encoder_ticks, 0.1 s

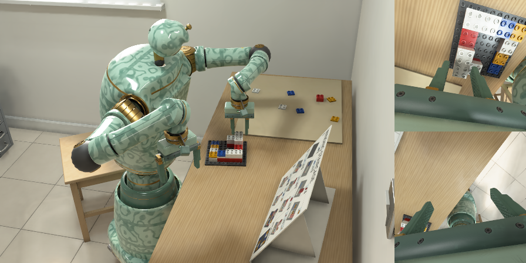R joints 152 79 -108 112 -130 148 -170, 404 -411 234, 1 0 -100, -55 -83 -1, 110. L joints 107 26 -87 118 -124 114 -17, 422 63 86, 1 0 -100, -95 -32 -1, 41. Torso joints 206. Base. Camera 971 -1417 1144, -37 74 -56, 91 42 -5
3773,2947,823,3327,567,3729,109,110,3266,2341,1062,3392,638,3344,1860,41,206,0,0,2048

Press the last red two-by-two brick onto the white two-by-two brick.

3772,2947,824,3327,568,3728,110,110,3283,2404,1060,3401,644,3346,1831,43,206,0,0,2048
